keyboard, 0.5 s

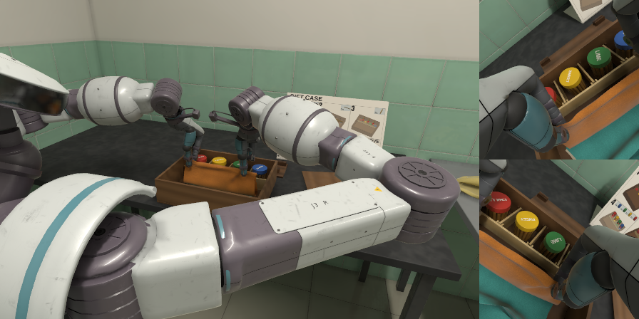R 27 444 855, -3 99 -15, 22 15 96, 0, tips 21 49 153, 24 70 156, 9 56 79. L -155 444 914, -5 99 -14, -37 -15 -92, 0, tips 22 -43 154, 25 -63 155, 9 -56 78. Base. Camera 1334, 1 43 90, 100 -3 0

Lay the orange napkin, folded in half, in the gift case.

R> a8 f19 s23 k3 j1 L> a7 f18 s23 k3 j1
